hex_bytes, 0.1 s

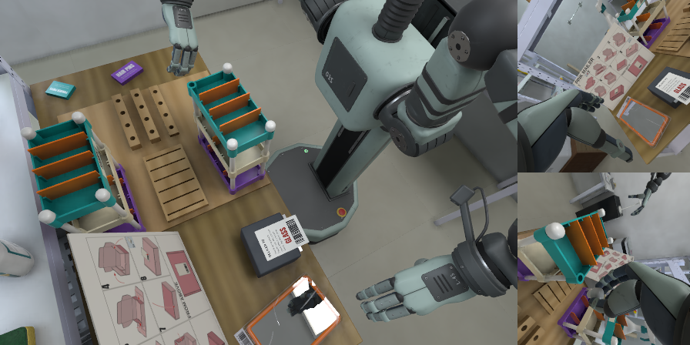R -135 475 480, -34 92 -19, 46 -1 -89, 16, tips 12 24 104, 18 53 106, 3 53 105, -10 47 103. L 239 458 39, 0 100 0, 91 0 41, 81, tips 13 10 103, 18 -89 104, 3 -89 105, -11 -90 102. Base. Camera 1576, 7 90 44, 100 -8 0

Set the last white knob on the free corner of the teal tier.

84683B8067FB7F8803FBC800800800800800800800800800800800800800800800800800800000800800800800800800800800800800800800800800800
